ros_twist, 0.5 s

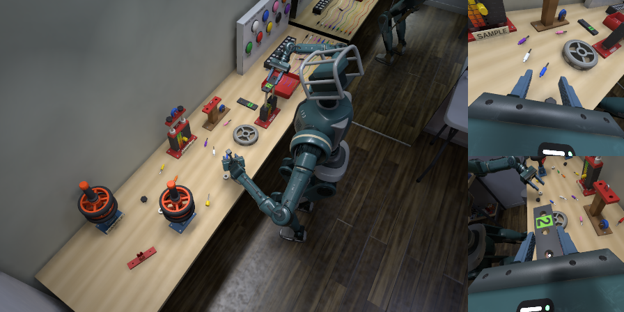R 345 -262 283, 21 82 -53, 97 -24 1, 44. L 443 197 108, 45 -71 -54, -84 -54 0, 53. Base. Camera 80 1146 1521, 20 -55 -81, -95 -32 -1

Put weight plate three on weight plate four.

right_twist: {linear: {x: 0.002, y: 0.001, z: -0.088}, angular: {x: 0.01, y: 0.00, z: 0.00}}
right_gripper: {position: 0.034}
left_twist: {linear: {x: 0.000, y: 0.000, z: 0.000}, angular: {x: 0.00, y: 0.00, z: 0.00}}
left_gripper: {position: 0.053}
cmd_vel: {linear: {x: 0.000, y: 0.000}, angular: {z: 0.000}}
